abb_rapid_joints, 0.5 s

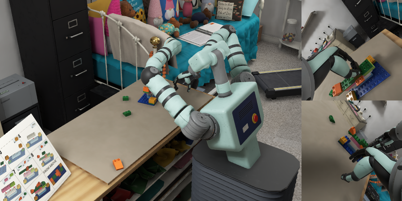R joints 147 68 -84 141 118 -90 121, 401 -63 95, -1 0 -100, 97 25 -1, 50, tips 13 8 104, 20 70 105, 5 71 105. L joints 137 29 -79 79 120 -118 131, 578 -71 133, 0 0 -100, -97 -24 0, 16, tips 13 -19 104, 13 -58 105, 5 -38 53. Torso joints 87. Base. Camera -521 1399 1092, 52 -67 -53, -79 -61 -1
T_ROB_R: MoveAbsJ [147.2,67.9,-84.4,141.1,117.7,-90.4,120.6], vmax, fine, tool0;
T_ROB_R: g_MoveTo 50.0;
T_ROB_R: Set_thumb [12.5,7.9,104.3];
T_ROB_R: Set_index [20.1,70.5,105.0];
T_ROB_R: Set_middle [5.1,70.6,105.4];
T_ROB_L: MoveAbsJ [137.4,29.0,-79.1,79.1,120.1,-118.2,131.4], vmax, fine, tool0;
T_ROB_L: g_MoveTo 16.2;
T_ROB_L: Set_thumb [12.9,-19.1,104.4];
T_ROB_L: Set_index [13.0,-58.0,105.1];
T_ROB_L: Set_middle [5.3,-37.9,52.6];
Set_torso [86.7];
Set_base [0.0,0.0,0.0];

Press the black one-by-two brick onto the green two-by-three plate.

T_ROB_R: MoveAbsJ [147.3,67.3,-84.4,140.8,117.8,-90.4,120.9], vmax, fine, tool0;
T_ROB_R: g_MoveTo 50.2;
T_ROB_R: Set_thumb [12.6,7.8,104.3];
T_ROB_R: Set_index [19.9,70.9,105.7];
T_ROB_L: MoveAbsJ [137.2,29.3,-79.1,79.3,119.9,-118.1,131.2], vmax, fine, tool0;
T_ROB_L: g_MoveTo 1.1;
T_ROB_L: Set_thumb [14.0,-32.0,101.5];
T_ROB_L: Set_index [14.1,-44.7,102.4];
T_ROB_L: Set_middle [5.2,-37.4,53.2];
Set_base [0.1,-0.2,0.0];
